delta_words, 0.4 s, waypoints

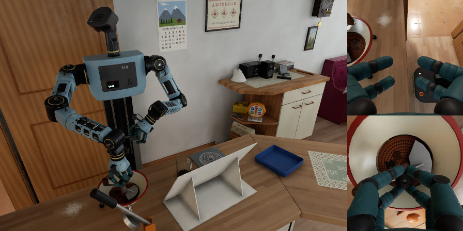R -252 710 776, 0 100 0, 96 0 -28, 1, tips 19 -9 129, 19 8 130, -19 8 130, -19 -9 130. L -243 653 1017, -69 67 -29, -39 0 92, 32, tips 19 24 109, 19 -24 109, -19 -24 109, -19 24 109. Base. Camera 1765, -2 45 89, 100 4 0

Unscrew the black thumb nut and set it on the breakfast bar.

R left 1 up 1 ccw 62 close 1t499505498i500489495m500489495r500511495 L right 0 open 1t500500500i500500500m500500500r500500500 B500500500
